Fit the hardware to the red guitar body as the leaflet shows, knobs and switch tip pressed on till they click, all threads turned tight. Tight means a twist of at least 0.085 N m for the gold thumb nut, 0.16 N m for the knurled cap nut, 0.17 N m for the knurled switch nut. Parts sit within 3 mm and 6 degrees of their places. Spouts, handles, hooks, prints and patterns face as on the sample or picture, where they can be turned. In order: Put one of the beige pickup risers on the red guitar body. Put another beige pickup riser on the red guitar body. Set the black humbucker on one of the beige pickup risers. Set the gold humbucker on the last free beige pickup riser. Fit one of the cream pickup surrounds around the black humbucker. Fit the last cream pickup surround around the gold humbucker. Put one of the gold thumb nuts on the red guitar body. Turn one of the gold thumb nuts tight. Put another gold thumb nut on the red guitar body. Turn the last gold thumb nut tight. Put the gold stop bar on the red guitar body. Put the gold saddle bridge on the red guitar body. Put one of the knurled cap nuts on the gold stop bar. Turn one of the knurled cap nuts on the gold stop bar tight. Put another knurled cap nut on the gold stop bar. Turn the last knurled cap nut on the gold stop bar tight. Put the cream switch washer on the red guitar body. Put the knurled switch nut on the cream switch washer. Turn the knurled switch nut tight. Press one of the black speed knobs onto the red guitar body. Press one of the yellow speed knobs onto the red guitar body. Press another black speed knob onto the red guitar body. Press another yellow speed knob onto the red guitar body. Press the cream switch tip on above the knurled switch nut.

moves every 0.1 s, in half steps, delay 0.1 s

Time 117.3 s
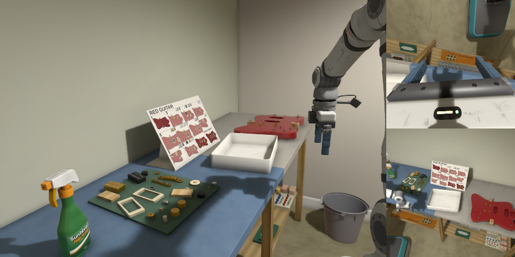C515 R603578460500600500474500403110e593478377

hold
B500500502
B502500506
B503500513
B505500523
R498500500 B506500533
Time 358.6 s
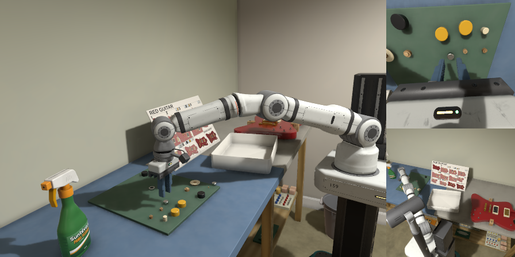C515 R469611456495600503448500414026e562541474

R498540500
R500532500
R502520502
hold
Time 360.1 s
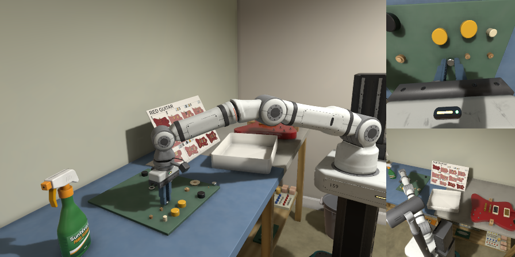C515 R469619456496600503448500414017e561545474

R502460504500498500500
R516440523500490502500
R532436548500480500500
R548434577500474500500
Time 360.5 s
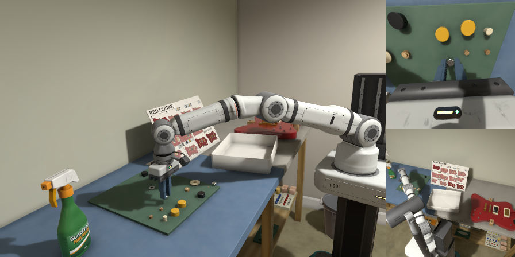C515 R470612457496600503451500413017e563540475

R561444596500470500500
R568454607500468500500
R570458609500468498500
R570464609500468498500
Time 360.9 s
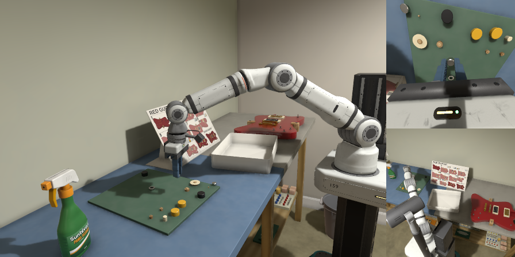C515 R481600475494600502469500405017e574516485

R570466611502468498500
R570468611502468500500
R570470611500468500500
R570472611500468498500
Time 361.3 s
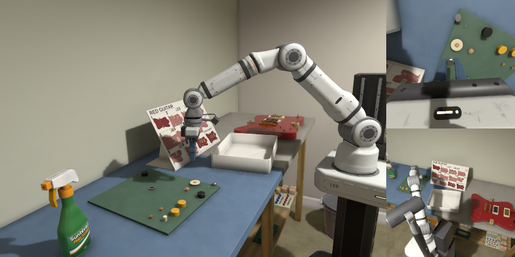C515 R496593498494600500492500400017e586501496

R570474611502468498500
R570474611502468500500
R570476611500468500500
R570476613500468500500
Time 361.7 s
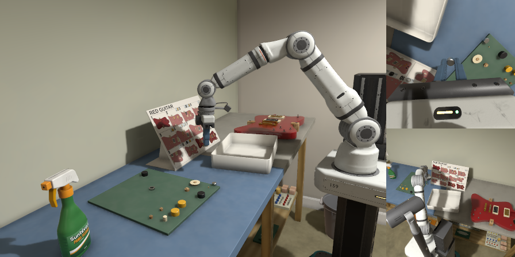C515 R510588520494600499514500401017e598492505

R570480613502468498500
R570484613502466498500
R570486613502466498500
R570488613500468500500
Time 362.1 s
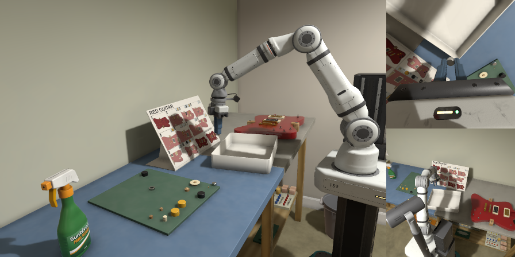C515 R525584543495600498537500407017e607487514

R572490613500468500500
R572496613502468500500
R570500613502468500500
R570504613502468500500
